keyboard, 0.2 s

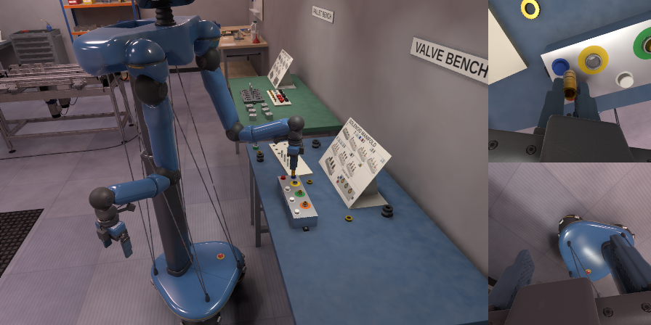R -480 845 830, 0 100 0, -88 0 48, 94. L 211 822 1316, 0 100 1, -37 1 -93, 17. Base. Camera 959, -2 52 86, 100 3 0

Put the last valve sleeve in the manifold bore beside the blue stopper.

L> d3 f6 s26 x17
